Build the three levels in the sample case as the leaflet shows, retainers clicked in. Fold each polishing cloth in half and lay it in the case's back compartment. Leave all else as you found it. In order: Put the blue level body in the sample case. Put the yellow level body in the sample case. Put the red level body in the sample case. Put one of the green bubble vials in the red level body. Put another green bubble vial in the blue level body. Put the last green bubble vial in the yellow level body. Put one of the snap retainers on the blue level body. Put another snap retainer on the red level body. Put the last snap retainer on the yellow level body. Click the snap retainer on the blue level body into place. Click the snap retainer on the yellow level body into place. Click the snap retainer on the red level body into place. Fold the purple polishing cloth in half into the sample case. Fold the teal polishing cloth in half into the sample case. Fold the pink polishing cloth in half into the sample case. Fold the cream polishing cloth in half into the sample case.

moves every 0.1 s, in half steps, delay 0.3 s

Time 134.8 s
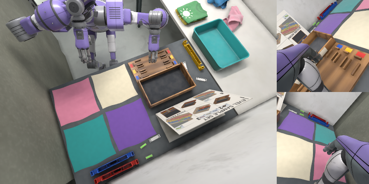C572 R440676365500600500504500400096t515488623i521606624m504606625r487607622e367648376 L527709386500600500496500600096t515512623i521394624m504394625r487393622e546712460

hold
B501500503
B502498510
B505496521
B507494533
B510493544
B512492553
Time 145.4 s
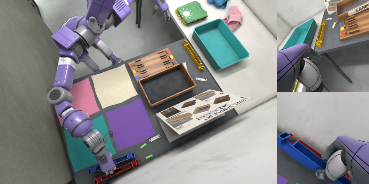C572 R473717222508598482541480411018t517530624i521563625m504562625r487562621e405687303 L547709464500600500420500561096t515512623i521394624m504394625r487393622e502712525

R530456598506496502500
R539476602
R546488605504498502500
R546496605
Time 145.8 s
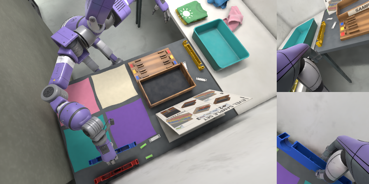C572 R476705236507599485543483411018t516529624i521563625m504562625r488562621e401683304 L547709464500600500420500561096t515512623i521394624m504394625r487393622e502712525

R547498603
R551498605502498501500t499526490
R551498605504498502500e533486499
R549498604e541484500
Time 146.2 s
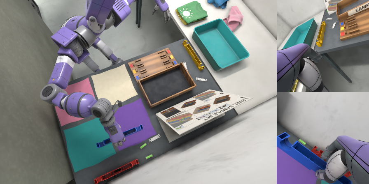C572 R486703260507599486544485411018t516529624i521563625m504562625r488562621e401681304 L547709464500600500420500561096t515512623i521394624m504394625r487393622e502712525

R548496606e548484501
R550498606502498501500e554482506
R549496604
R549496604504498502500
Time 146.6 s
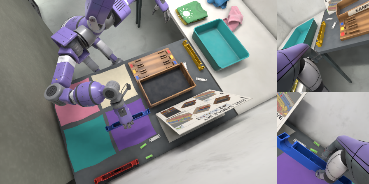C572 R495702279506599488545486412018t516529624i521563625m504562625r488562621e407679304 L547709464500600500421500561096t515512623i521394624m504394625r487393622e502712525

R547496603
R549498604
R549498604502498501500
R548500601
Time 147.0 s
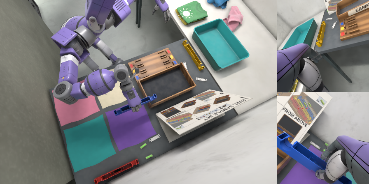C572 R506701303506599489546488412018t516529624i521563625m504562625r488562621e423675306 L547709464500600500420500561096t515512623i521394624m504394625r487393622e502712525

R550502602e581472539
R552506601e576462546
R552508601e577466553
R552512601e580484556
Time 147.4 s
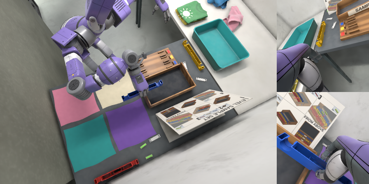C572 R517702324506599490546488412018t516529624i521563625m504562625r488562621e439671312 L547709463500600500420500561096t515512623i521394624m504394625r487393622e502712525

R553512599t498526490e573474564
R553512599e573476573
R551510598e572486576
R549522593
